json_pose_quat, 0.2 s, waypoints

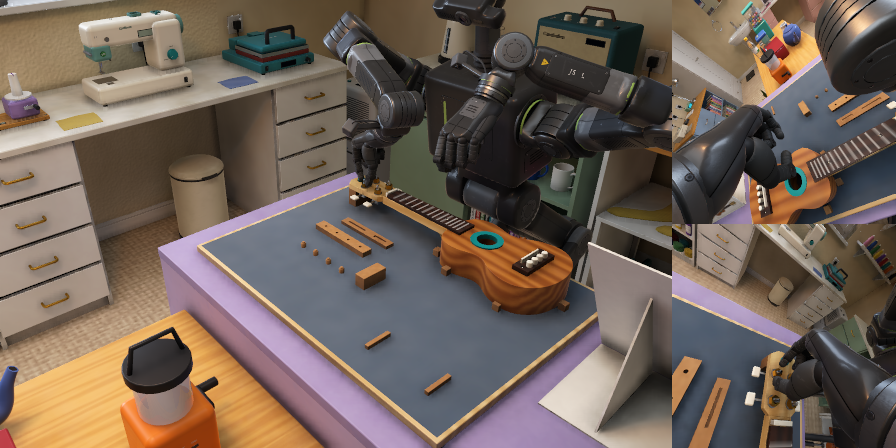R 427 -16 93, -1 -4 -100, -24 -97 4, 8, tips 15 30 124, 15 63 125, 6 44 75, -10 40 66, -21 39 60. L 434 236 203, 0 -1 -100, -100 0 0, 10, tips 17 -29 106, 17 -65 108, 6 -43 74, -10 -40 66, -21 -39 59. Base. Camera 1245 870 686, -55 -66 -51, -77 64 -1
{"right": {"position": [0.427, -0.016, 0.093], "rotation": [0.019, 0.993, -0.120, -0.001], "gripper": 0.008, "thumb": [0.015, 0.030, 0.124], "index": [0.015, 0.063, 0.125], "middle": [0.006, 0.044, 0.075], "ring": [-0.010, 0.040, 0.066], "little": [-0.021, 0.039, 0.060]}, "left": {"position": [0.434, 0.236, 0.203], "rotation": [0.000, 0.708, -0.706, 0.003], "gripper": 0.010, "thumb": [0.017, -0.029, 0.106], "index": [0.017, -0.065, 0.108], "middle": [0.006, -0.043, 0.074], "ring": [-0.010, -0.040, 0.066], "little": [-0.021, -0.039, 0.059]}, "base": [0.000, 0.000, 0.000]}

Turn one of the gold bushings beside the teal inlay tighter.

{"right": {"position": [0.427, -0.015, 0.086], "rotation": [0.026, 0.992, -0.120, -0.003], "thumb": [0.015, 0.030, 0.125], "index": [0.015, 0.063, 0.126], "little": [-0.021, 0.039, 0.059]}, "left": {"middle": [0.006, -0.044, 0.074], "little": [-0.022, -0.039, 0.059]}}
